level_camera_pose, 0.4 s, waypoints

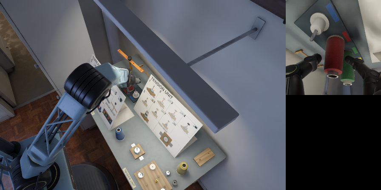R -114 1073 820, 4 88 48, -100 6 -2, 59, tips 0 -42 176, 30 125 157, 0 40 179, -30 124 157. Base. Camera 1982, -2 83 55, 100 2 0
R471768455504588548400506498059t500500500i500500500m500500500r500500500 B500500500

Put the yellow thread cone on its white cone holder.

R483737434511596526407501537059i500501500
